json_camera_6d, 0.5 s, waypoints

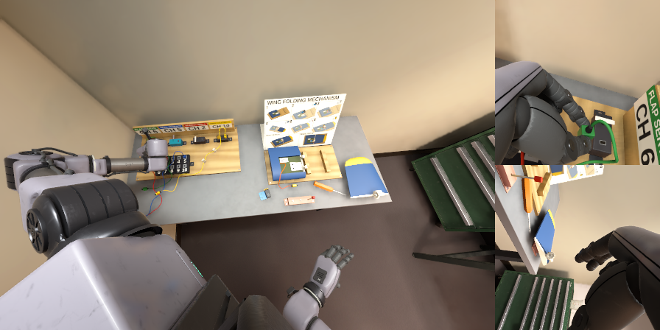R 317 355 579, 86 21 47, 14 -97 19, 96, tips 15 -12 123, 26 105 124, 5 106 125, -16 106 122, -40 102 103. L -502 -103 854, -19 -40 90, 84 -53 -6, 0, tips 14 -36 124, 21 -56 126, 5 -45 62, -12 -43 56, -28 -40 50. Base. Head 46 69. Camera 873, 0 -36 -93
{"right": {"position": [0.317, 0.355, 0.579], "rotation": [-0.495, 0.101, 0.863, 0.137, -0.972, 0.192], "gripper": 0.096, "thumb": [0.015, -0.012, 0.123], "index": [0.026, 0.105, 0.124], "middle": [0.005, 0.106, 0.125], "ring": [-0.016, 0.106, 0.122], "little": [-0.040, 0.102, 0.103]}, "left": {"position": [-0.502, -0.103, 0.854], "rotation": [-0.501, -0.746, -0.439, 0.844, -0.533, -0.057], "gripper": 0.000, "thumb": [0.014, -0.036, 0.124], "index": [0.021, -0.056, 0.126], "middle": [0.005, -0.045, 0.062], "ring": [-0.012, -0.043, 0.056], "little": [-0.028, -0.040, 0.050]}, "base": [0.000, 0.000, 0.000], "head": [0.801, 1.198]}

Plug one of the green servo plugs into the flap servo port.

{"right": {"position": [0.317, 0.355, 0.579], "rotation": [-0.494, 0.101, 0.864, 0.138, -0.972, 0.192], "gripper": 0.096, "thumb": [0.015, -0.012, 0.123], "index": [0.026, 0.105, 0.124], "middle": [0.005, 0.106, 0.125], "ring": [-0.016, 0.106, 0.122], "little": [-0.040, 0.102, 0.103]}, "left": {"position": [-0.538, -0.114, 0.870], "rotation": [-0.475, -0.776, -0.415, 0.869, -0.487, -0.084], "gripper": 0.000, "thumb": [0.019, -0.048, 0.120], "index": [0.020, -0.043, 0.121], "middle": [0.005, -0.045, 0.062], "ring": [-0.012, -0.043, 0.056], "little": [-0.028, -0.040, 0.050]}, "base": [0.000, 0.000, 0.000], "head": [0.800, 1.198]}
